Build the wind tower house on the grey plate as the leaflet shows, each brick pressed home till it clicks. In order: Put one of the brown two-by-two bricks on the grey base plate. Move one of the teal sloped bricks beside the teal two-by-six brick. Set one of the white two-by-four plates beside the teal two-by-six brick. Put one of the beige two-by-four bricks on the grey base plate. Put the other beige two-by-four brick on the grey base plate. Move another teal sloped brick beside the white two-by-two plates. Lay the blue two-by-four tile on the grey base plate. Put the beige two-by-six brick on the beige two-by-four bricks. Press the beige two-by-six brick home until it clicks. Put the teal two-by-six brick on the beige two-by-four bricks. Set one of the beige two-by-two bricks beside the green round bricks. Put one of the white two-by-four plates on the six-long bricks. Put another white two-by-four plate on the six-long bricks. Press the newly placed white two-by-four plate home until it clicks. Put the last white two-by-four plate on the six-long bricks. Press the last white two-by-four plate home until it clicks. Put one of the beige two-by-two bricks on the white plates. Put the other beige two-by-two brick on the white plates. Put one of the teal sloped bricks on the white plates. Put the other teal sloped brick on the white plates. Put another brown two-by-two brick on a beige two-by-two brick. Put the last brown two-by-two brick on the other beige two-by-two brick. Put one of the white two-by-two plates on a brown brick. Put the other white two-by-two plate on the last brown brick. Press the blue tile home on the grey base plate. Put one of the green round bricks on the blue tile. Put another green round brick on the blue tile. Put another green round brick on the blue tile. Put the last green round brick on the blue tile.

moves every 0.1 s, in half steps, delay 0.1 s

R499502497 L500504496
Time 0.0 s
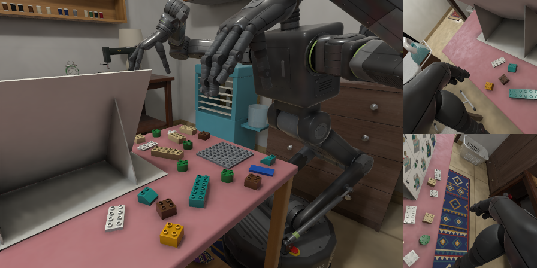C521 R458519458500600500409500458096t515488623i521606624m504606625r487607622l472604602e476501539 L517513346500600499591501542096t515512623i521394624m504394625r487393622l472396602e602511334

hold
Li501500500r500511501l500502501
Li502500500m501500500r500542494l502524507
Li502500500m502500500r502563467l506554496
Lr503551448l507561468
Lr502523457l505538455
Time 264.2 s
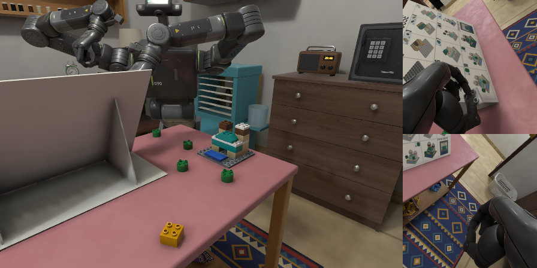C521 R399519470500600500447500415000t517542604i519552606m506544565r490542558l478541553e337486505 L455542416499600500559501581008t518469607i519438608m506455563r490457556l478458551e544483462

Rt501500500i501500500m500501497r499501498l500501498 L636490511502510498500e615526559
Rt500497501i500502501m500501498r499501498 L636490511502510500500e606528565
Ri500502501m500500502r500499501l501499501 L634488513500510500500
Rm500499504r500498503l501498503 L634490515500508500500
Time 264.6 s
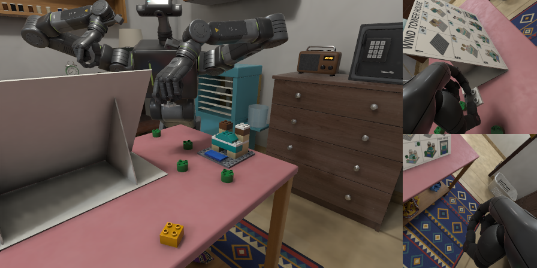C521 R399519470500600500447500415000t517541604i520553607m506545561r490544555l478542550e337487505 L482539418499600500564500577008t518469607i519438608m506455563r490457556l478458551e567488474

Rt501507496i501494496m500499505r500498504l501498504 L632494513500508498500
Rt503515491i503487491r500499502l500500502 L624506511502510498500e564540568
Rt503517489i503485489m500501500r500501499l500501500 L612520509502508500500e552538563
Rt503512493i503489493m500500497r500501497l500501498 L586540508500506500500t501491496i501509495e537534549
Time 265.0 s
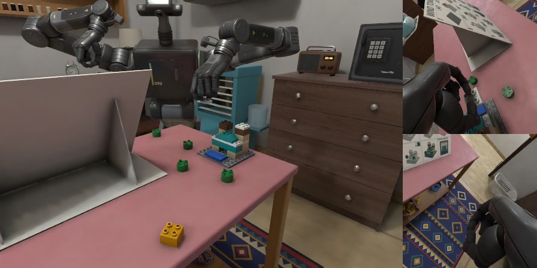C521 R400519470500600500447500415000t517542604i520552606m506544566r490541559l478540554e336487505 L508538420500600500569500572008t518469607i519438608m506455563r490457556l478458551e584497489

Rt502507496i502493496m500500497 L558554505500504498500t501494497i500506497m500499499
Rt501502499i501498499m500500497r500501498l500501498 L530560503
Rt500497501i499502501m500501497r500501498l500501498 L514554502
Rm500501500r500501499l500500499 L504536504
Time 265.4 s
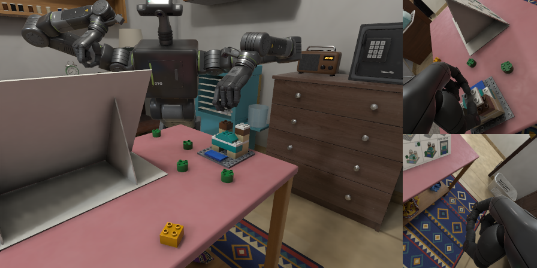C521 R400519470500600500447500415000t518542604i522552606m506544564r490542557l478541552e337487505 L522546421500600500571500570008t518469607i518438608m506455563r490457556l478458551e590504497

Rm500500503r500499502l501499502
Rt501503499i501497499m500499505r500498504l501499503 L498502502
Rt502511494i502490494l501499503
Rt503517489i504484489m500500501r500500501l501500501
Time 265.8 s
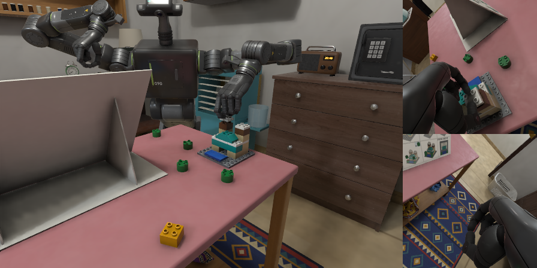C521 R400519470500600500447500415000t517540605i520553607m506545565r490542558l478541552e337487505 L523552422500600500571500570008t518469607i518438608m506454562r490457556l478458551e591506497

Rt502514491i503487491m500500497r500501498l500501498
Rt502509494i503491494l500501498 L500502502500502500500
Rt501505497i502496497m500500497r500501497l500501498 L498504502500506500500
Rt500500499i501500500m500501497l500501498 L498508500500508500500
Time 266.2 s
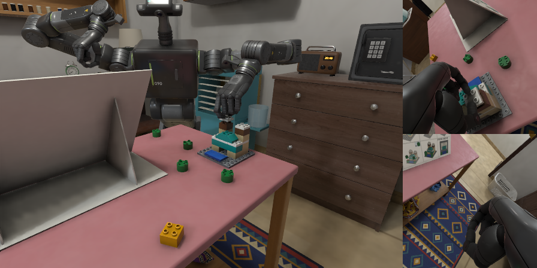C521 R400519470500600500447500415000t518542604i519552606m506544565r490542558l478541552e337487505 L523552422500600500571500570008t518469607i518438608m506454562r490457556l478458551e591506497

Rt500497501i500503501m500501498r500501498 L498512500500506500500
Rm500500502r500500501l500499501 L498514500
Rm500499504r500499503l501498503 L500510502
Rt501507496i501493496m500499505r500499504l501498504 Li501507497
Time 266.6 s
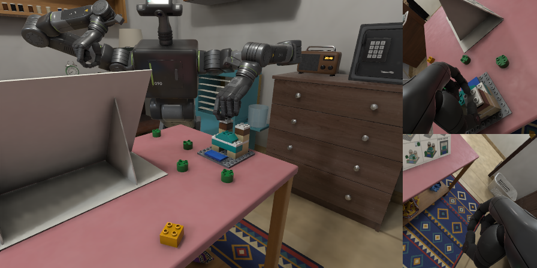C521 R400519470500600500447500415000t517540604i520554607m506545561r490543555l478543550e337487505 L522553421500600500574500567008t518469607i518438608m506454562r490457556l478458551e590506496

Rt502515491i503486491r500499502l501499502 Lt500493497i501508496
Rt503517489i504484489m500500499r500500499l500501500 Lt500492497i501509496
Rt502512493i503489493m500500497r500501497l500501498 L500508502500500500500t501491496
Rt501507496i502494496 Lt501490496i502510495
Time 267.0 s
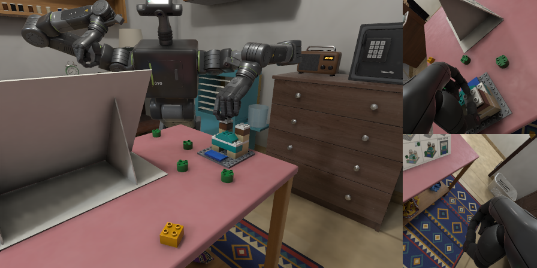C521 R400519470500600500447500415000t517542604i519552606m507544566r490542559l479541553e337487505 L522553421500600500574500567008t518469607i518438608m506454562r490457556l478458551e590506496

Rt501502499i501498499m500500497r499501498l500501498
Rt500498501i500502501m500501497r499501498l500501498 L500508504
Rm500501500r500500499l500500499 L500506508
Rt500498501m500500503r500499502l501499502 L502506508500502500500
